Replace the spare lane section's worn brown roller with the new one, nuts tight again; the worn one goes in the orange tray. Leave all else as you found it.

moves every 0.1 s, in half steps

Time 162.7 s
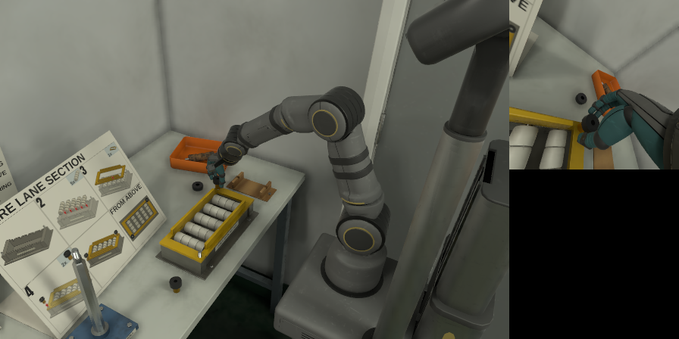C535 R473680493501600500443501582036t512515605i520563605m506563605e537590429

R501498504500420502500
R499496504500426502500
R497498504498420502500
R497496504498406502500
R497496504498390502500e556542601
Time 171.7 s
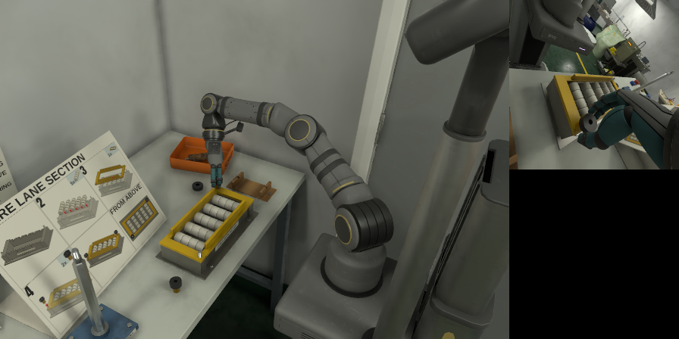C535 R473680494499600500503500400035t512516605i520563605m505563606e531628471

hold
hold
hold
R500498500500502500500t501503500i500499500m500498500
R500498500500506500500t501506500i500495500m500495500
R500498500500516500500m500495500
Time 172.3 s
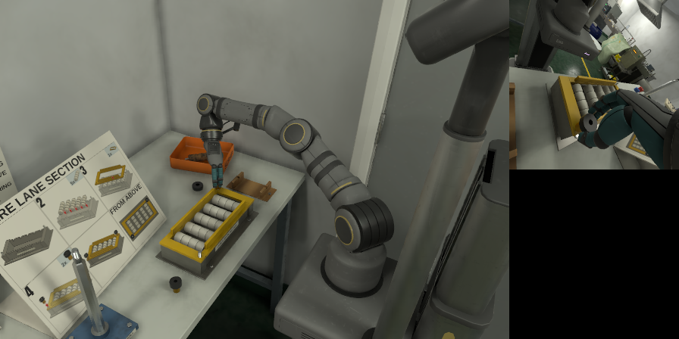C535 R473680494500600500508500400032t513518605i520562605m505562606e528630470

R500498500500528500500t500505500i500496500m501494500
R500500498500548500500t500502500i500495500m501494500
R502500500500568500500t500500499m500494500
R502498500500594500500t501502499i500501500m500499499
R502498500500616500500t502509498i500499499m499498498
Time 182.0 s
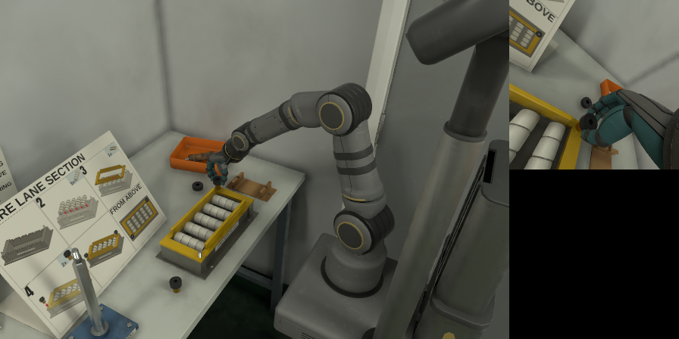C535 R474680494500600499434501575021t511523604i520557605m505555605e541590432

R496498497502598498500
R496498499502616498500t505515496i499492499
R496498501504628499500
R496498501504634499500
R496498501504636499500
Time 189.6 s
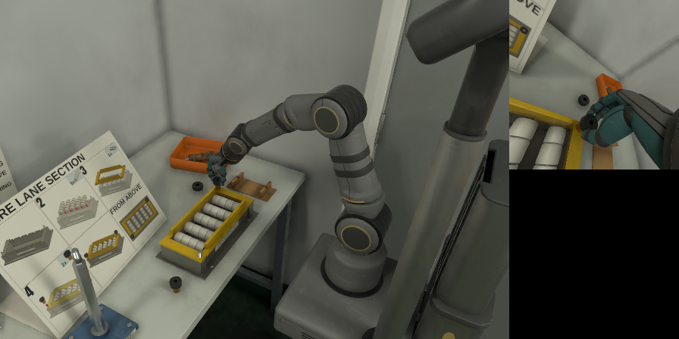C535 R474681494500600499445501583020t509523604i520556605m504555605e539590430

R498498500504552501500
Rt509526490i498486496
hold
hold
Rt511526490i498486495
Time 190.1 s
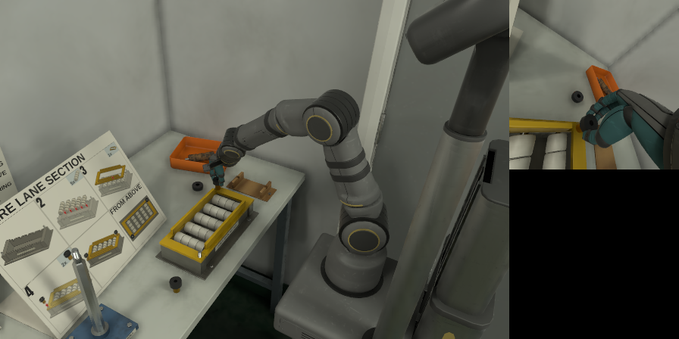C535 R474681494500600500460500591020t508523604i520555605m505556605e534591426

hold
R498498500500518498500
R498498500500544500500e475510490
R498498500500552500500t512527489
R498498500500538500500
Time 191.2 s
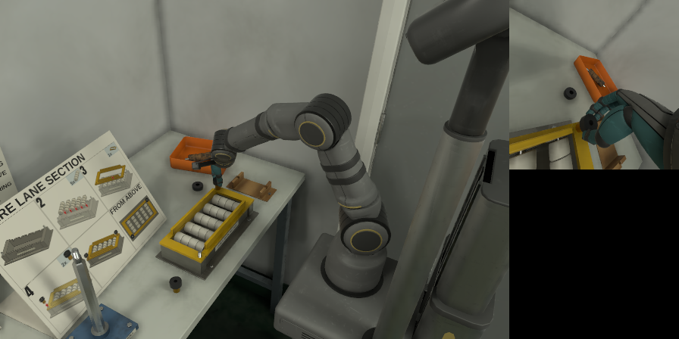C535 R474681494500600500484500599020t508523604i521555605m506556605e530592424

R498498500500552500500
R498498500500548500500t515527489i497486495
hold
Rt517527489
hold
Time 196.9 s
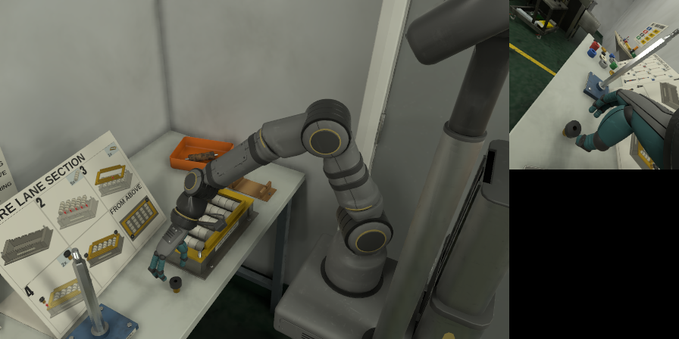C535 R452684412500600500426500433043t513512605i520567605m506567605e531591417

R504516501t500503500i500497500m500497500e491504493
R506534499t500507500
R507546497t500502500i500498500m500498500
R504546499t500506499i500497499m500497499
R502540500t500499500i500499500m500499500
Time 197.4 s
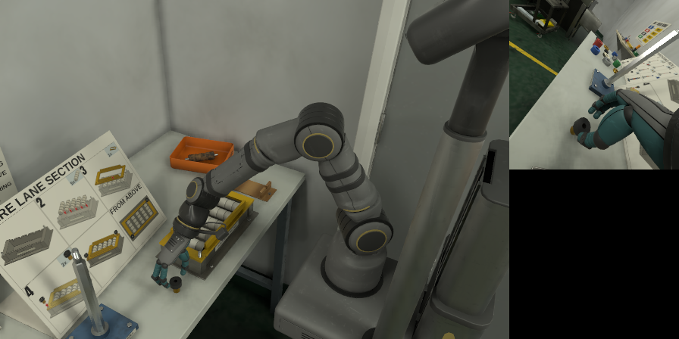C535 R453691412500600500426500433034t513517604i520563605m506564605e528593416

R502534502
R500522502
hold
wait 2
Rt500503500i500497500m500498500
Rt500505500i500495500m500495500
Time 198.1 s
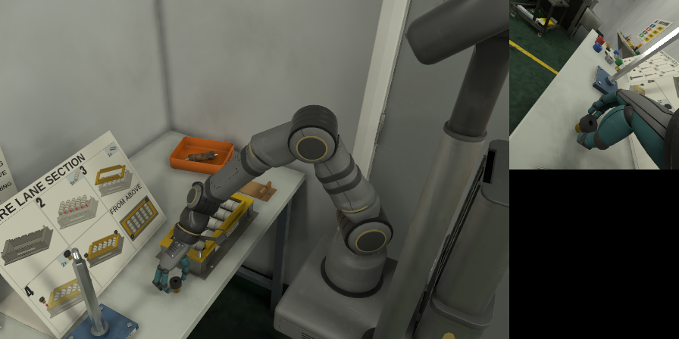C535 R453695412500600500426500433035t513515605i520563605m506563605e525594416

Ri500495500
Rt500505500i500495500m500495500
Rt500504500i500495500m500495500
Rt500502500i500495500m500495500
Rt500499500i500500499m500498500
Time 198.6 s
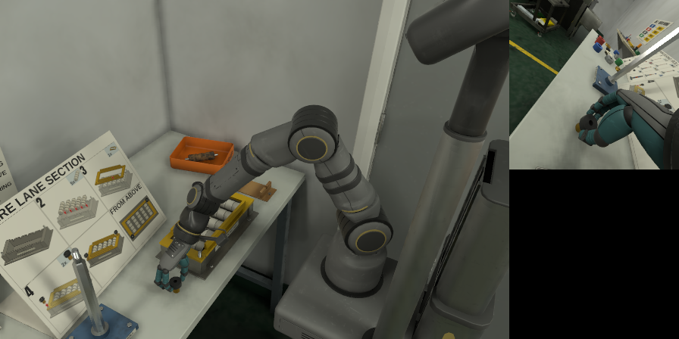C535 R453695412500600500426500433024t513519605i520556606m506556605e525594416

Rt500507498i499497499
Rt501515496i499495498m500497498
Rt502519494i499492498m499494497
R502496502t502517495m499493497
R502480502i499491498
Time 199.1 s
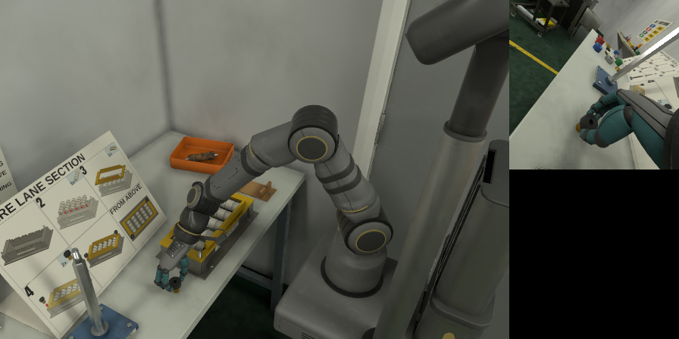C535 R453695412500600500426500433022t513522604i520557605m505556605e525594416

R500462502500496500500t502515496
R498442500500474500500
R500432500500446498500
R500430502500422498500
R501436504500410498500
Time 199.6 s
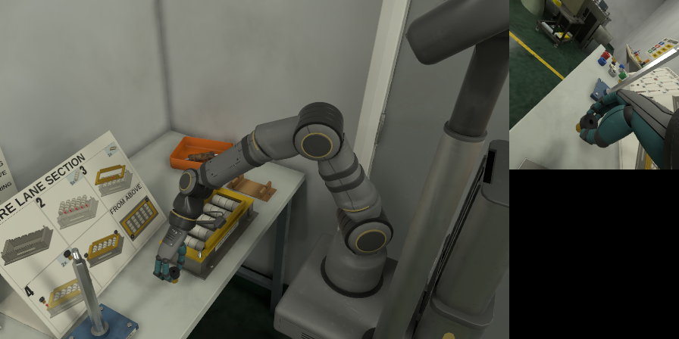C535 R453684411500600500444500417022t513522604i520557605m505556605e527593417

R503444507498404500500
R508450511498402500500
R516458518498400500500
R523468525500400498500e457534506
R528478530500402498500e459534504
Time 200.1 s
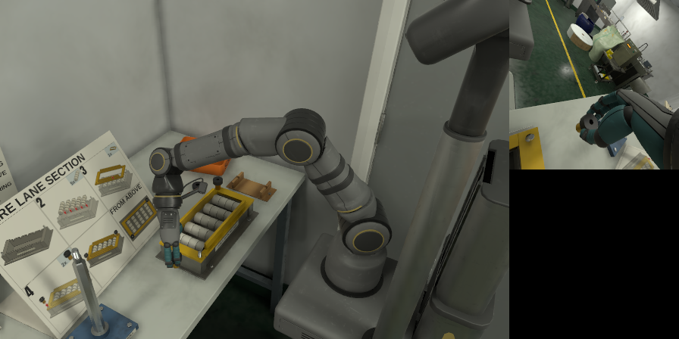C535 R455674414500600500511500401022t513522604i520557605m505556605e519599420

R531488535500402498500e464532501
R533494537498402498500
R535498539498402498500
R539500542498404500500
R539502542500408500500
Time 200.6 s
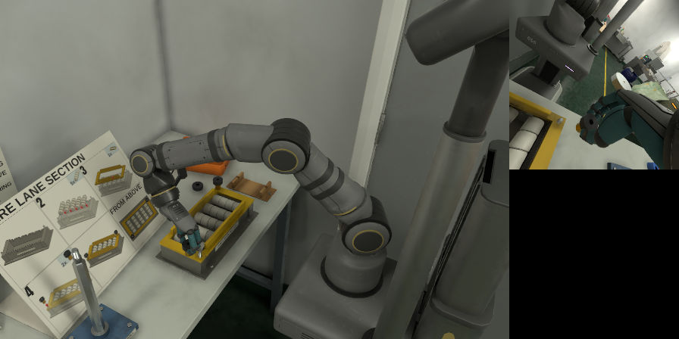C535 R462673421500600500572500431022t513522604i520557605m505556605e513604420

R533510535500422500500
R525518526500440498500
R514516514500464498500e499500504
R507510507
R502502502500494500500
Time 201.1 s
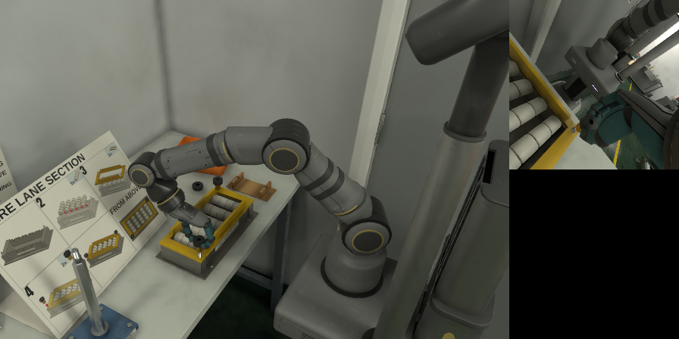C535 R467675426501600500594499465022t513522604i520557605m505556605e513604420

hold
hold
hold
R501506504
R501512504
R501516504
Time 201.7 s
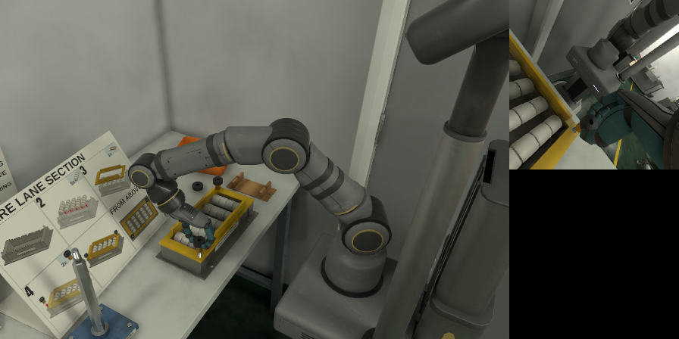C535 R467676426501600500594499466022t513522604i520557605m505556605e513604420

R499516504t501515496i498490497
R500514502
R502514502
hold
hold
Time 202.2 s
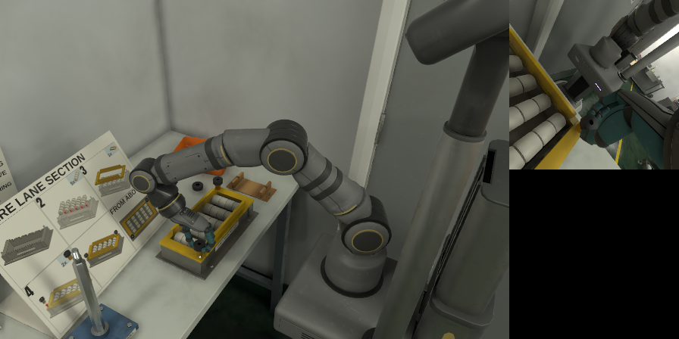C535 R467679427501600500594499466022t512522604i520556605m505556605e512605421

hold
hold
R500498502500502500500
R500498500500506500500
R500498500500516500500
R502498500500528502500
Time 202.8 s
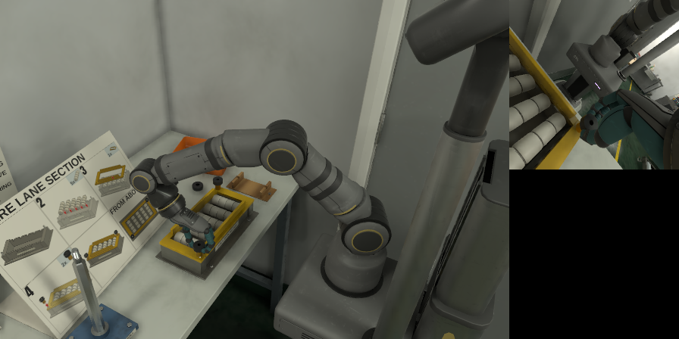C535 R466679426501600500593499463022t512522604i519556605m505556605e512605421

R502498500500548502500
R502498500500570500500
R500498500500596500500
R500498500500618500500
R500498500500632502500
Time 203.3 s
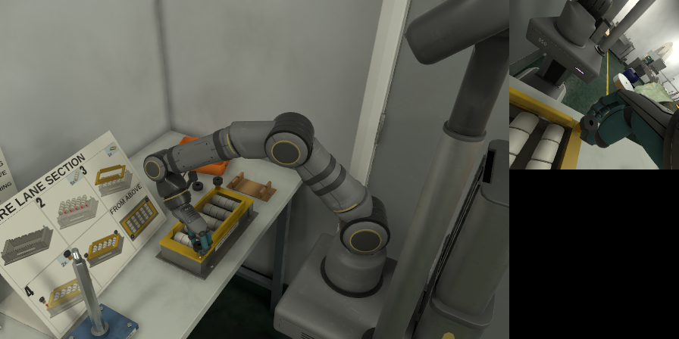C535 R467679426500600501561500421022t511522604i520556605m505556604e516601424

R500498500500638500500e565452499
R500498500500638500500t504516496
R500498500500638500500
R502498502500638502500
R502498502500638502500
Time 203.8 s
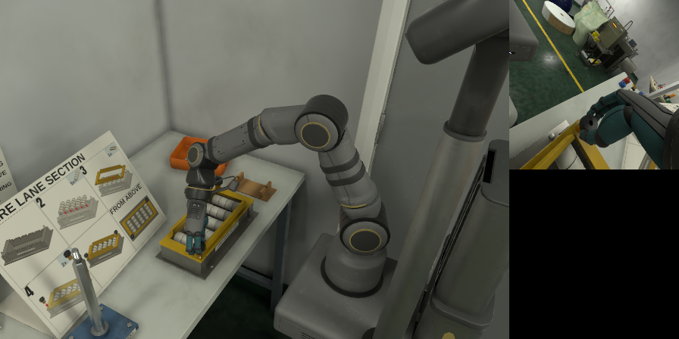C535 R466679426501600501467501406022t512521604i519555605m505555604e532591423

R502498502500638502500
R502498500500634500500
R502498500500616500500
R502498500500596500500
R502500500502580500500
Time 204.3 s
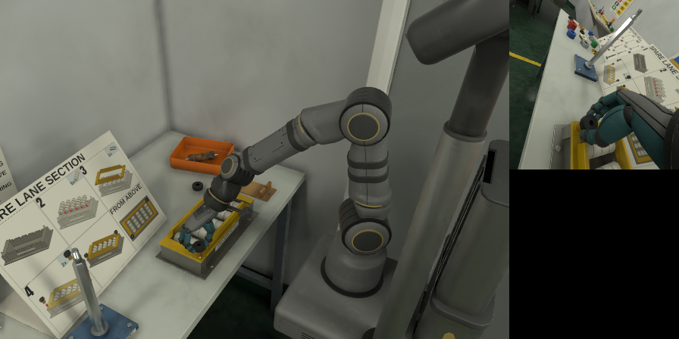C535 R467680427501600500405501468022t512522604i520556605m505556604e550586419

R502500500502570500500
R500498500502560500500
R500498500500550500500
R500498500500544500500
R500498498502542500500
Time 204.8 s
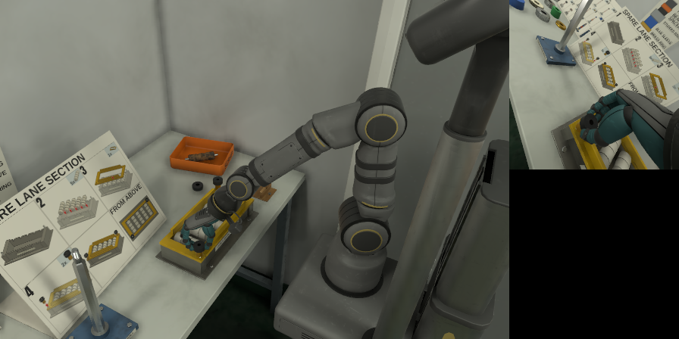C535 R467680427501600499401501512022t512523604i520557605m505556605e555585417

R500500498502542500500
R500500500502544500500
R500500500502558498500
R500498500502574498500
R498498502504590499500
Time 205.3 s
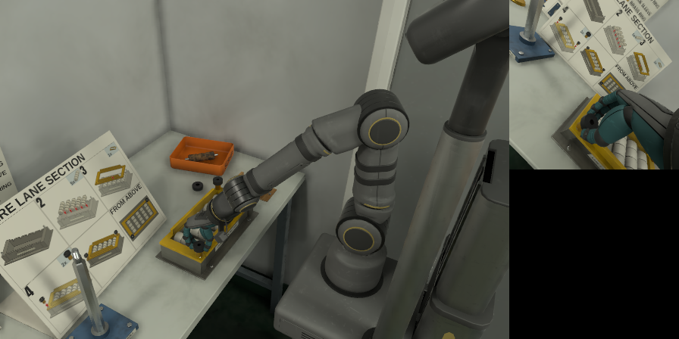C535 R467680426501600499412501548022t512523604i520557605m505557605e553585415

R498498502504608501500
R498498502504622501500
R498498502502634500500
R498498502502638498500
R498498502502638498500
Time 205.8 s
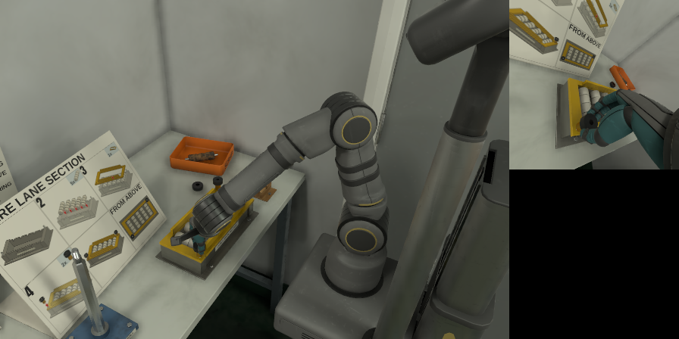C535 R467680426500600499479501598022t513523604i520557605m505556605e538589419

R498498502502638498500
R500498502502638498500
R500498502502640498500e414558520
R500500502503640496500
R500500502501636496500e441548514
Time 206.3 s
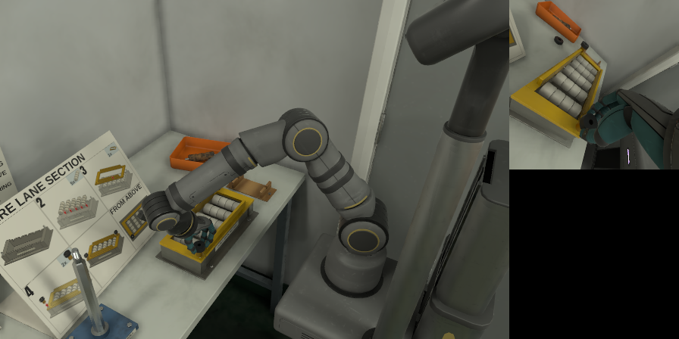C535 R467680426499600500572501570022t513522604i520557605m505556605e519599422

R500500502500618498500e460534496
R502500502500596498500e474520470
R500498502500560500500
hold
hold
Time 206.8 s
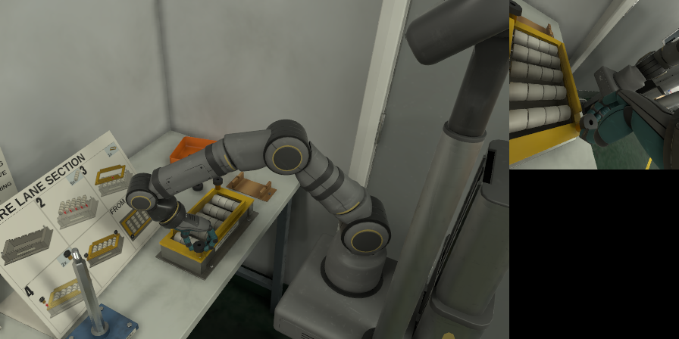C535 R466680426500600500599500514022t513522604i520556605m505555604e513604419

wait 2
R502498502500498500500t501508498i499495499m500497499
R502498502500494500500t500499500i500499500m500499500
R502498502500484500500i500501500m500501500
R500498502500472500500t500499500i500502500m500502500
R500500502500452500500t500499500i500503500m500503500
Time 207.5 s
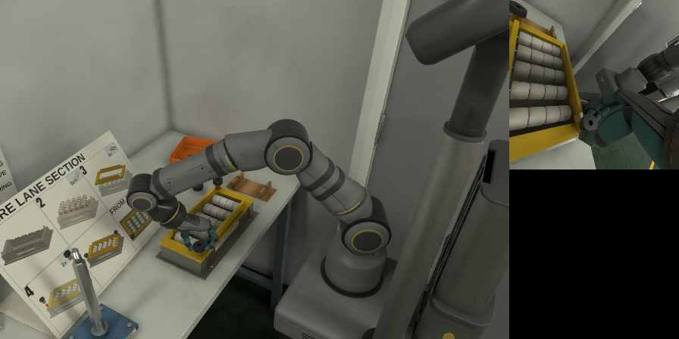C535 R467680426500600500598500521025t513520605i520558605m505557605e514603419

R500500502500432500500t500498500i500503500m500503500
R500500500500404500500t500495500i500505500m500506500
R500498500500382500500t500496500i500503500m501505500
R500498500500368500500m501503500
R502498502500364500500
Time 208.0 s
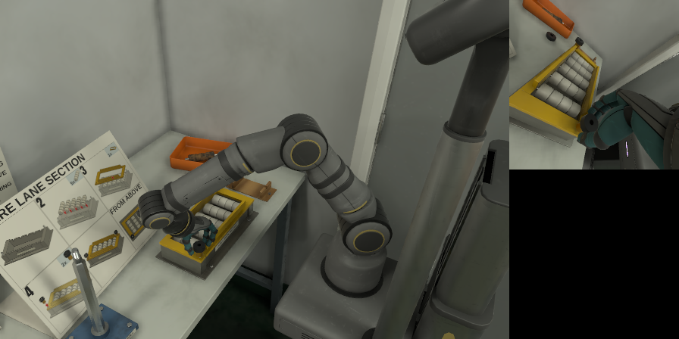C535 R466680426500600500563500577035t513516605i520563605m505563605e521597415

R502498502500362500500
R502498500500362500500
R502498500500362500500
R502498500500362500500
R502498500500362500500
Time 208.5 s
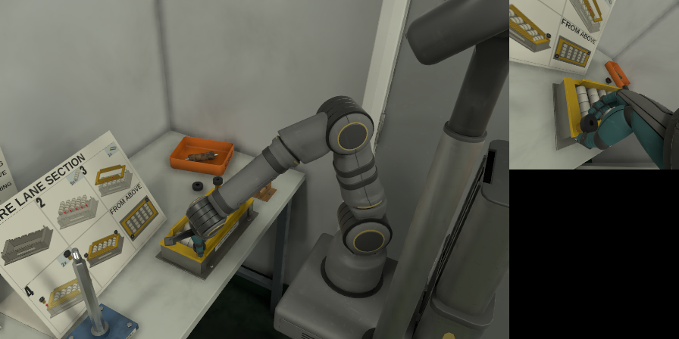C535 R466680426500600500469500595035t513515605i520563605m506563605e540588415

R502498500500366500500
R500498502500388500500
R500500502498412500500
R500500502498430500500
R500500502498438500500
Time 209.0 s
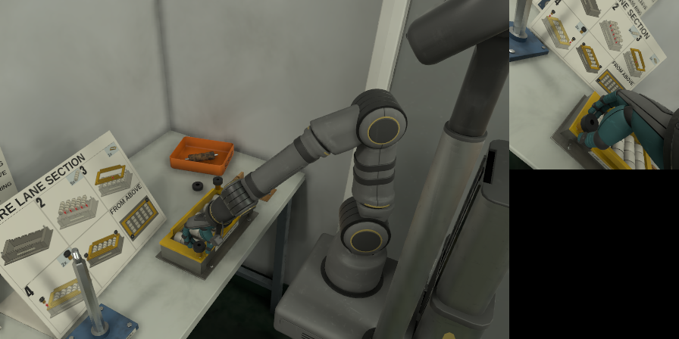C535 R467680426501600500411501545035t513515605i520563605m506563605e553585416

R500498502498442502500
R497498504498448502500
R497498504500452502500
R497500504500454500500
R500500502500456500500
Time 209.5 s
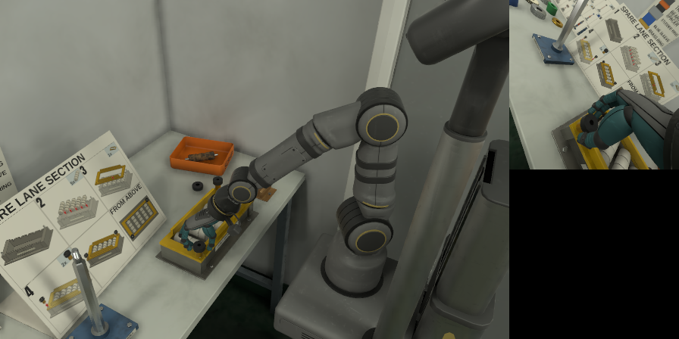C535 R467680426501600500400501510035t513515605i520563605m506563605e554585418

R500500500500456500500
R500498500500450500500
R498498500500430500500
R498498502500408502500
R496498501498386502500e417516486
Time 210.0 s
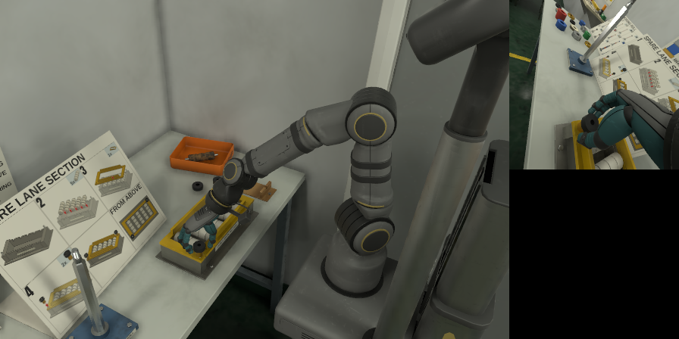C535 R467680426502600501405502468035t513515605i520563605m506563605e550586419

R498498502498372502500
R498498502498364502500
R500498502498360500500
R502500502498360500500e391552499
R502502502498360498500
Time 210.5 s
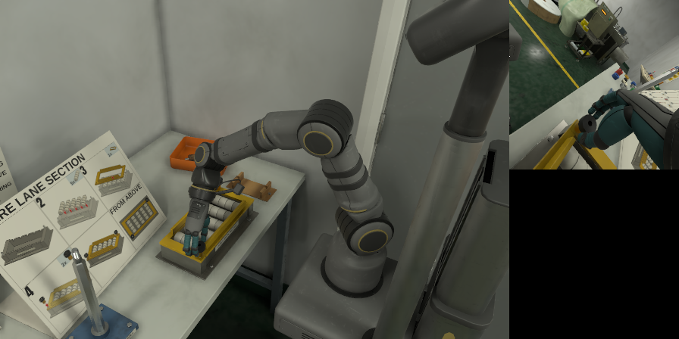C535 R466679426500600501472500404035t513515605i520563605m506563605e528593417

R502502502498362498500
R502502500500362498500
R502500502500362500500e443548490
R502500500500362500500e458538494
R500500500498376498500e473526506
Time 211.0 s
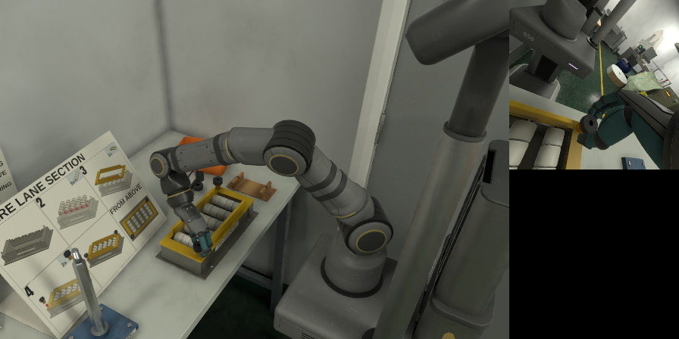C535 R467680426500600500566500425035t513515605i520563605m506563605e514603416

R500500500500396498500e487512518
R500498502500430500500
R500498502
R500498502500486500500
hold
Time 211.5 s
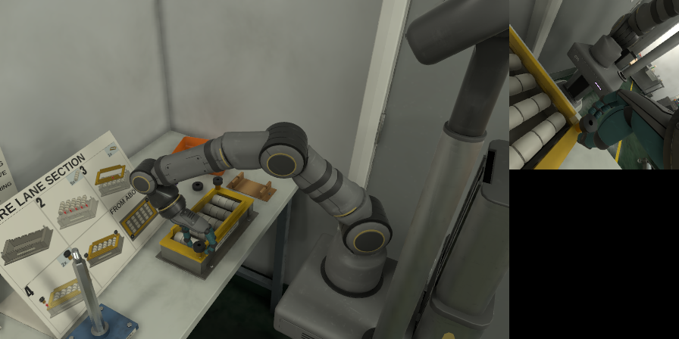C535 R467679426500600500594500465035t513515605i520563605m506563605e512605418

hold
R502500502500504500500t500502500i500499500
R502498502500506500500t500506500i500495500m500496500e504498513
R502498502500516500500e505496521
R500498502500528502500t500506500i500495500m500496500
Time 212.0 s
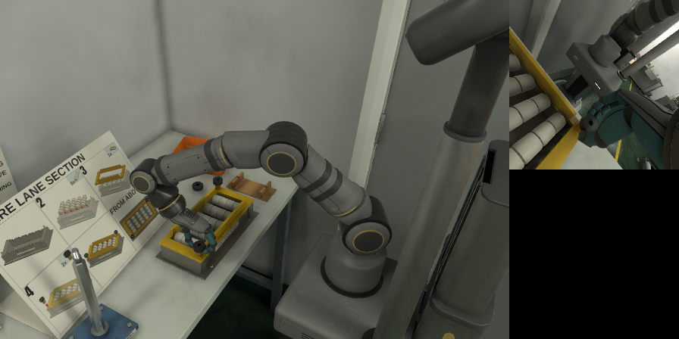C535 R467679426501600500593500463028t513519605i520559605m506560605e512605420

R500500500500548502500t500502500i500495500m500496500
R500500500500570500500t500500499i500499500m500496501
R502500500500596500500t501499500m500496501
R502498502500618500500t501505499i500497499m500499499
R502498502500632500500t502512498i500494499m500498498
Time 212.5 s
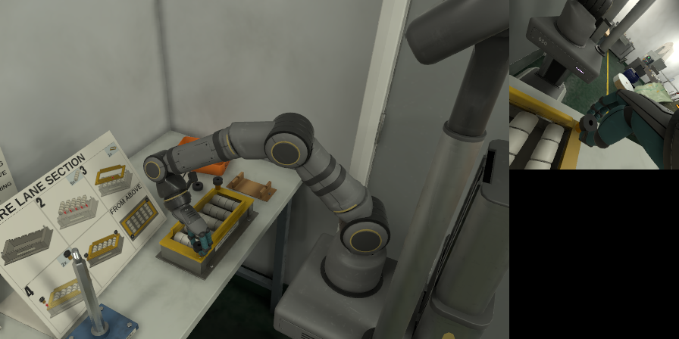C535 R467680426500600501561500421025t512519605i520557605m506556606e516601424

R502498502500638500500t502519495i499491498m499495497
R502498502498640502500t503519495
R502498502500640502500t504518495i499491497m500494498
R502498500500640502500
R502498500500638500500
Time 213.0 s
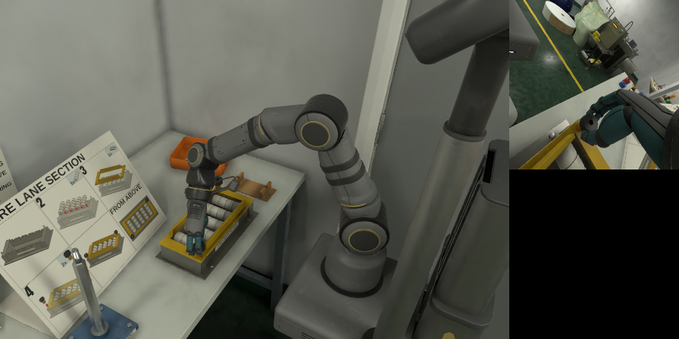C535 R466680426500600501467501406022t510521604i521555605m505556604e532591424

R502498500500638500500
R502498500500636500500
R502496500500618502500
R502496500500598502500
R502498500500582500500t506517495
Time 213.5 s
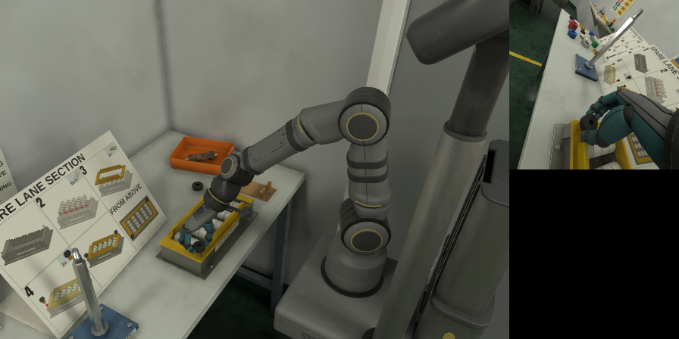C535 R466680427501600500405501467022t510522604i521556605m506556605e549586419

R502498498500572500500
R502498498502562500500
R500498498502552502500
R500498498500546502500
R500498498500542502500
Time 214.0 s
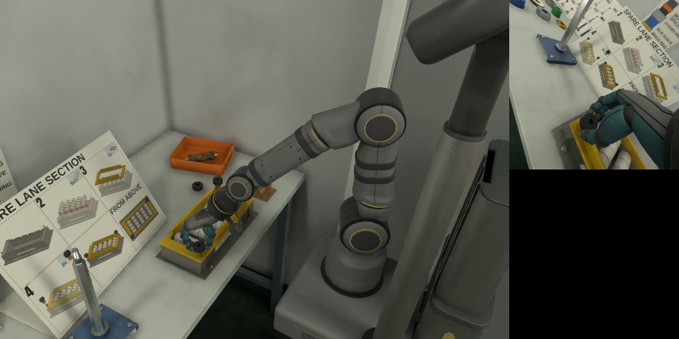C535 R467680427501600500401501512022t511523604i521557605m506557605e554585417

R498498498500542500500i497489497
R498498498502544500500
R498498498502558500500
R498498498502576500500
R498498500502592500500
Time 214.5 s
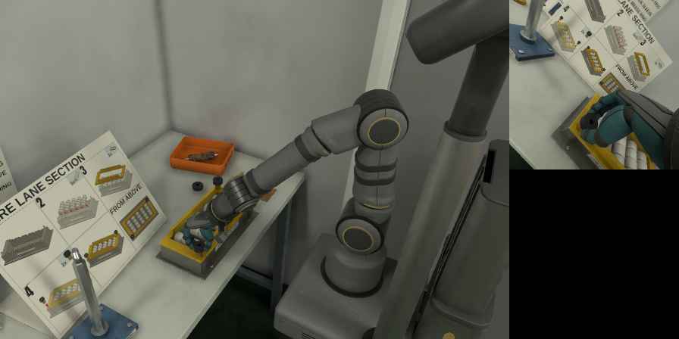C535 R467680427501600499412501547022t512523604i520557605m506557605e553585415

R498498500502610502500
R498496500502624502500
R498496500502634500500e402526518
R498498500502638500500
R498498500502638498500
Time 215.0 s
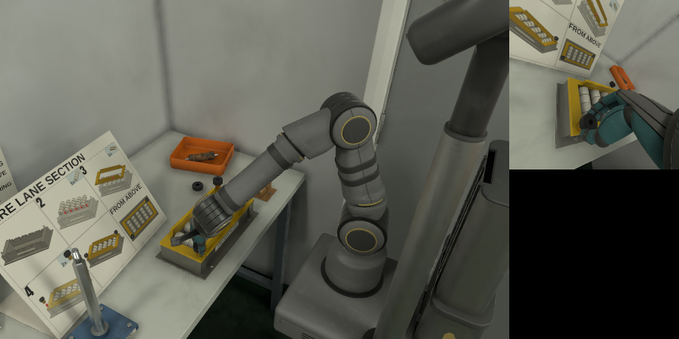C535 R467680426500600499480501598022t512522604i520557605m506556605e538589418

R498498500502638498500
R498498502502638498500
R498498502502640498500m499495499
R498498502500640498500
R500498502500636498500
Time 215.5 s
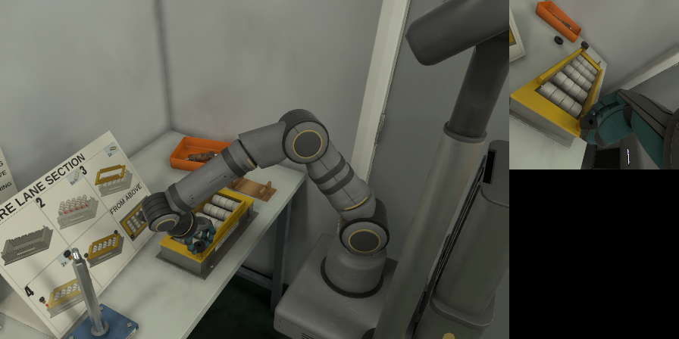C535 R467680426500600500571500570022t512522604i519557605m505556605e519599421

R499498504500620498500e459534504
R499498504500596498500e475522480
R500498502500562500500
hold
hold
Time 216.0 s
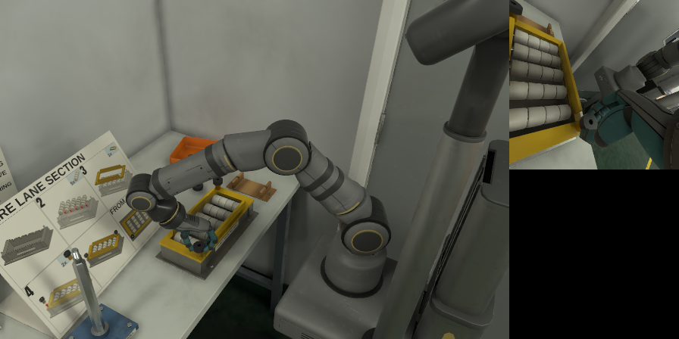C535 R466680426500600500599500514022t513522604i519557605m505555605e513604419

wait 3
R501498504t502517495
R501496504
hold
R501496504
hold
hold
R501496504500498500500t501509498i500495499m500498499
R501496504500494500500t501500500i501500500m500499500
R501496504500484500500t500499500i500501500m500501500
R501496504500472500500t500499500i500502500m500502500
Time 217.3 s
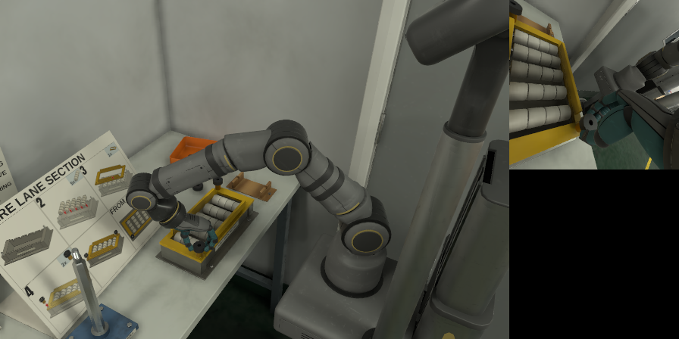C535 R467680426500600500599500516024t512520605i520557606m504556605e513604419

R502498502500452500500t500499500i499502500m500503500
R500498500500432500500t500498500i500503500m500503500
R500500500500404500500t501496500i500504500m500505500
R500498502500382500500m501504500
R502498502500368500500i500503500m501503500
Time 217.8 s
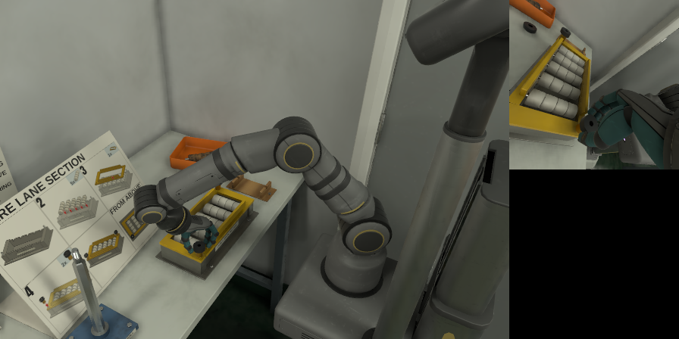C535 R466680427500600500577500563033t512516605i520562606m505562605e518599416

R502498500500362500500t500499500
R502498500500362500500
R500498500500362500500
R500498500500362500500
R500498500500362500500
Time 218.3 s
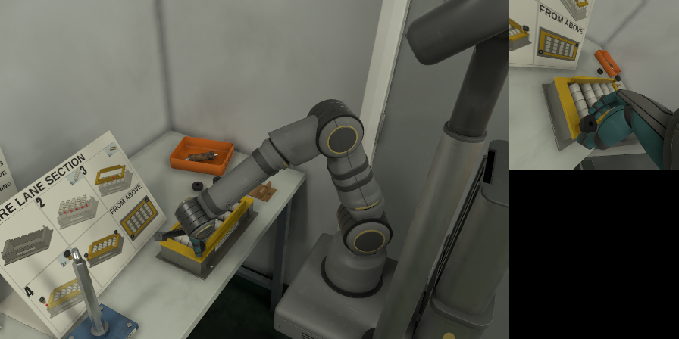C535 R466680427501600500489500599035t513515605i519563606m505563605e536589415

R502498500500362500500
R502500500498366502500
R502500502498388502500
R502498502498412502500
R500498502498432500500
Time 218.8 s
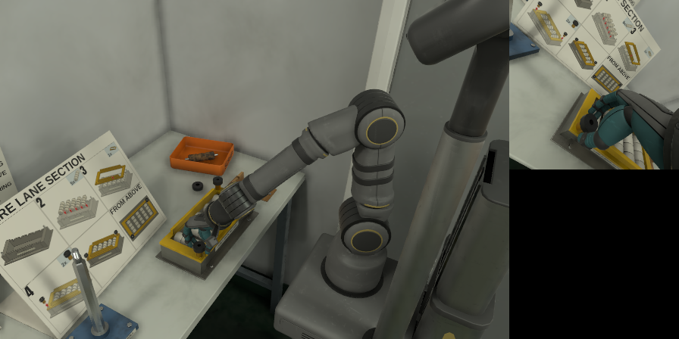C535 R467680426501600500416500554035t513515605i519563606m505563605e553585416

R500498502498440500500
R500500502500444500500
R499498504500448502500
R499500504500452502500
R497498504500454500500
